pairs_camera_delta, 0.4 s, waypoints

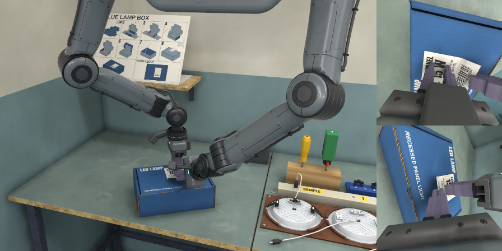R -24 172 1155, -44 29 85, -13 -96 26, 1. L -41 156 1230, -1 93 36, 23 36 -91, 23. Base. Camera 687, 1 -93 -36

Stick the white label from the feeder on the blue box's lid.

R: position x=+3 y=-1 z=+0 rotation rx=-0.8 ry=+0.2 rz=-0.6 grip=+15 | L: position x=+1 y=+3 z=+1 rotation rx=-0.1 ry=+0.0 rz=-0.3 grip=+1 | base forward=+0 left=+0 turn_left=+0.0
